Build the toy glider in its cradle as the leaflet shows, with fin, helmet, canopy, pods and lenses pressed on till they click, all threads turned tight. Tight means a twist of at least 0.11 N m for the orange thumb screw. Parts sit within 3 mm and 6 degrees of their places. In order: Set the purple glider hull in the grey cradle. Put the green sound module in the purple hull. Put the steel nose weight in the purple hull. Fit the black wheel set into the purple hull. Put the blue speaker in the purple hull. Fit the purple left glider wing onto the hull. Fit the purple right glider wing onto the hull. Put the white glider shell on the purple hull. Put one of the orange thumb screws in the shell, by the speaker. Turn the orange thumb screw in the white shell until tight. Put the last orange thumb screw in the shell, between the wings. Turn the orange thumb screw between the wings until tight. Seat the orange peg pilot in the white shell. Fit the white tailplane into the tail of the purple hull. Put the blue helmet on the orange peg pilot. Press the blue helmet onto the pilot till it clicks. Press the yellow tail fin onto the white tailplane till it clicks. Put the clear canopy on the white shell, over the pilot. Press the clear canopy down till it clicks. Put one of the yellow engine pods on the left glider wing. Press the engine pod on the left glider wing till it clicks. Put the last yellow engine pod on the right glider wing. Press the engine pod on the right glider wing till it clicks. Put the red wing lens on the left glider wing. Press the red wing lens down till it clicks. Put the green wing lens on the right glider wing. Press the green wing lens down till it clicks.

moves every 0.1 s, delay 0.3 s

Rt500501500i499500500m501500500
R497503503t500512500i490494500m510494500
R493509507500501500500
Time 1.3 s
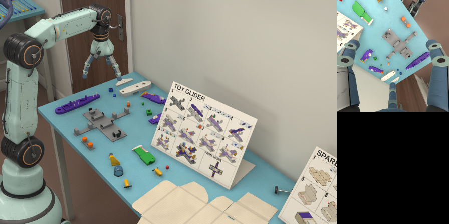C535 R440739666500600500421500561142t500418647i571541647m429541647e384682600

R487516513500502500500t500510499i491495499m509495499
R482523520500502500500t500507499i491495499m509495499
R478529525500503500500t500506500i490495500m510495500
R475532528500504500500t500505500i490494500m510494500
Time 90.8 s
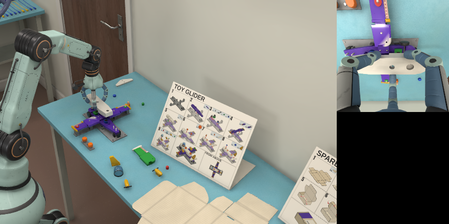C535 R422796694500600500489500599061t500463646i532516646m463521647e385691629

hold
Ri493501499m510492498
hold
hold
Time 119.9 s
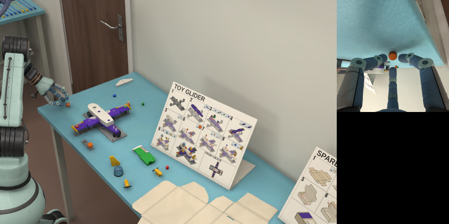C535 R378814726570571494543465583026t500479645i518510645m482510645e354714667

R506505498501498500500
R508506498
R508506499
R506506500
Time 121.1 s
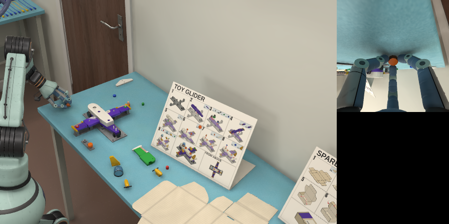C535 R382818725570571496541464584020t500482647i517511647m486508647e356715667

Rt500512495i484491492m514493491
hold
Rm513493492
hold
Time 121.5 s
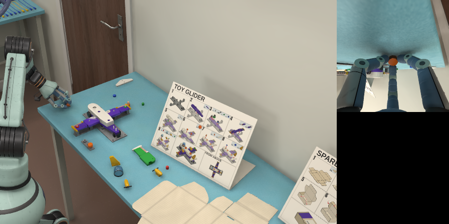C535 R382818725570571496541464584018t500482646i516510647m488507647e356715668

Ri486490493
hold
R500499500
R500494500
R500487500498498501500t500507497i490493495m508495496
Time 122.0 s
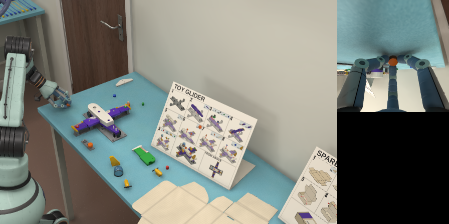C535 R382818725570571496541464584017t500483646i515510647m488507646e356715668

R502480499492491504500
R505475497486484507500
R510473492482480509500t500508497i489492494m509495495
R516475488481478509500t500509496i488491493m511494494
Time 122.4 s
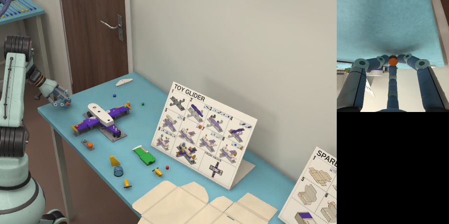C535 R382817725570572496541465584017t500482646i516510647m488507646e357713666

R521479483481475510500t500510495i487491492m512493493
R526484479481473510500t500511495i486491492m513493493
R530487476481472510500
R531490475481471511500
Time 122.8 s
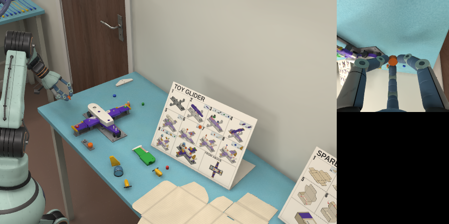C535 R386805722561579496516492598017t500482646i516509647m488506646e362704657

R532492475482469511500i487490493
R532493475483467511500
R532493474484466511500
R531494474486467511500i487489492m511494494
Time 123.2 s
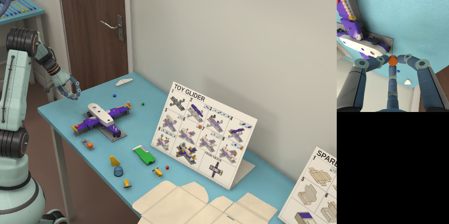C535 R398799712549587496474519595017t500482646i515510647m488506646e371695644

R532496474487467511500
R532497475489466511500
R532498474490465511500
R532499474491466510500i487488492
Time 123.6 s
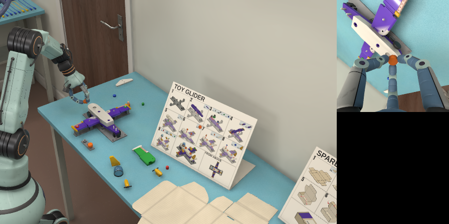C535 R411797700535594497428529564017t500482646i516510647m489506646e377690632

R531500475493467510500
R530502476494468510500
R527505479496469509500
R522509482497471509500
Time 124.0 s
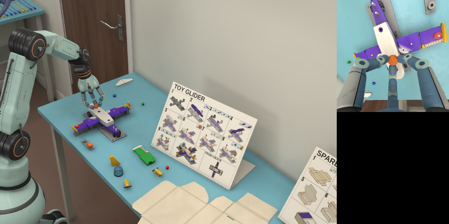C535 R425796689520598497403520516017t500482646i516510647m489506646e381688625

R514511488498477507500
R507511494499484504500
R502507498499492501500
Ri487488492m510495495
